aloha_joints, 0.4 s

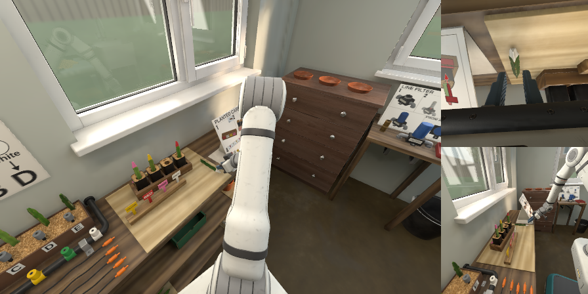R joints 47 37 121 -83 -39 -149, 522 -285 68, 70 17 -69, -23 97 1, 24. Torso joints 408. Camera -7 100 730, 63 -45 -64, -59 -81 0
[0.812, 0.654, 2.110, -1.444, -0.679, -2.600, 0.22, 0.408]

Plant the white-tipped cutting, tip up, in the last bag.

[0.796, 0.674, 2.099, -1.417, -0.674, -2.614, 0.22, 0.408]
